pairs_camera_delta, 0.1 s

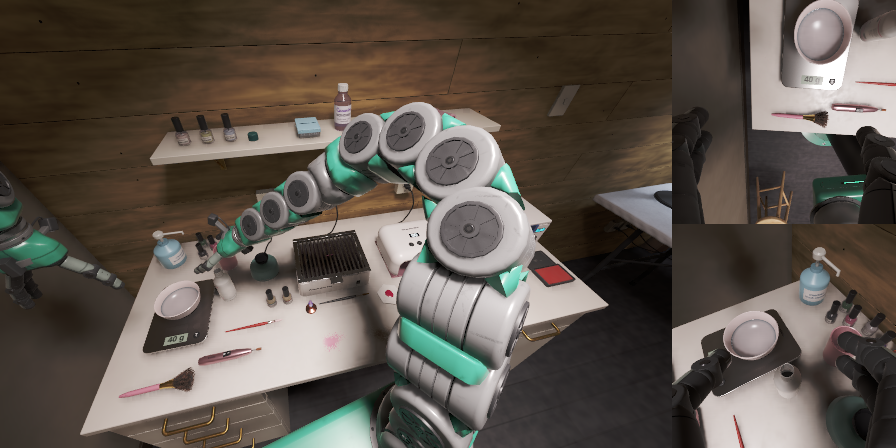R -338 80 690, -76 35 55, 22 -66 72, 95, tips 0 -57 146, 12 55 147, -12 55 147. L -523 133 504, 0 74 67, 97 -15 17, 126, tips 0 75 145, 12 -74 147, -12 -74 147. Camera 1498, 0 -74 -67

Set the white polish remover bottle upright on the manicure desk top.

done
